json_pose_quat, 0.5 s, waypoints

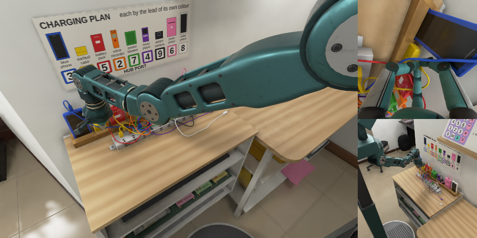R 654 234 80, 62 1 -79, 79 -1 62, 3, tips 0 -3 147, 11 6 152, -11 7 151. Base. Camera 10 283 592, 61 -42 -67, -55 -83 1
{"arm": {"position": [0.654, 0.234, 0.080], "rotation": [0.225, 0.671, 0.666, 0.237], "gripper": 0.003, "thumb": [0.000, -0.003, 0.147], "index": [0.011, 0.006, 0.152], "middle": [-0.011, 0.007, 0.151]}, "base": [0.000, 0.000, 0.000]}

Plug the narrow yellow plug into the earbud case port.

{"arm": {"position": [0.653, 0.233, 0.075], "rotation": [0.224, 0.671, 0.665, 0.237], "gripper": 0.011, "thumb": [0.000, 0.007, 0.140], "index": [-0.016, -0.008, 0.132], "middle": [0.015, -0.009, 0.132]}}
